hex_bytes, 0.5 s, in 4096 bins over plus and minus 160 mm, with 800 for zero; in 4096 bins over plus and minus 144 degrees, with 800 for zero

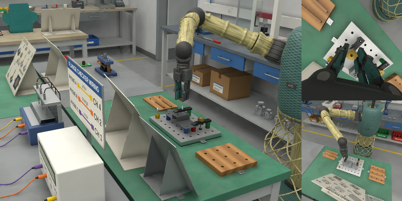R 163 622 1645, 1 100 0, 79 -1 -61, 27. Camera 753, 0 37 93, 100 -1 0

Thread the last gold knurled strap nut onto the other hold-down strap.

7E683C8A98028047DBFF8
